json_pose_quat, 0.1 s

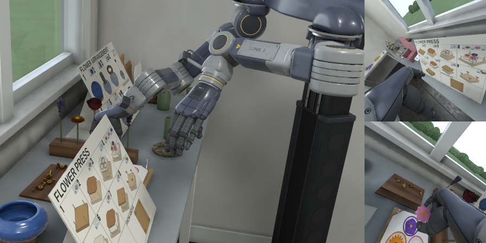R 562 -114 117, 7 4 -100, 76 -64 2, 27, tips 15 17 124, 15 74 125, 6 44 72, -10 40 64, -21 39 58. L 450 212 266, 1 -1 -100, -84 -54 0, 96, tips 15 12 123, 21 -106 124, 4 -106 125, -13 -107 122, -28 -104 102. Base. Camera 879 1170 730, -37 -85 -37, -93 36 9
{"right": {"position": [0.562, -0.114, 0.117], "rotation": [0.006, -0.906, -0.422, -0.041], "gripper": 0.027, "thumb": [0.015, 0.017, 0.124], "index": [0.015, 0.074, 0.125], "middle": [0.006, 0.044, 0.072], "ring": [-0.010, 0.040, 0.064], "little": [-0.021, 0.039, 0.058]}, "left": {"position": [0.450, 0.212, 0.266], "rotation": [0.003, 0.877, -0.480, 0.007], "gripper": 0.096, "thumb": [0.015, 0.012, 0.123], "index": [0.021, -0.106, 0.124], "middle": [0.004, -0.106, 0.125], "ring": [-0.013, -0.107, 0.122], "little": [-0.028, -0.104, 0.102]}, "base": [0.000, 0.000, 0.000]}

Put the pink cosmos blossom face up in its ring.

{"right": {"position": [0.516, -0.104, 0.094], "rotation": [-0.013, -0.885, -0.466, 0.007], "gripper": 0.024, "thumb": [0.015, 0.019, 0.124], "index": [0.015, 0.072, 0.125], "middle": [0.006, 0.043, 0.072], "little": [-0.021, 0.039, 0.057]}, "left": {"position": [0.450, 0.211, 0.266], "rotation": [0.002, 0.877, -0.480, 0.007]}}
